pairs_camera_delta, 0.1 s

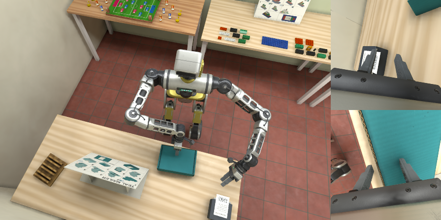R 81 260 1355, -3 68 74, -16 72 -67, 62. L 342 426 1216, -66 69 30, 21 -22 95, 44. Base. Camera 2188, -2 -43 -90

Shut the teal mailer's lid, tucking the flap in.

R: position x=+0 y=+4 z=+8 rotation rx=+1.5 ry=+0.1 rz=-0.3 grip=-1 | L: position x=+17 y=+32 z=-16 rotation rx=+3.6 ry=+1.8 rz=-7.6 | base forward=+0 left=+0 turn_left=+0.0
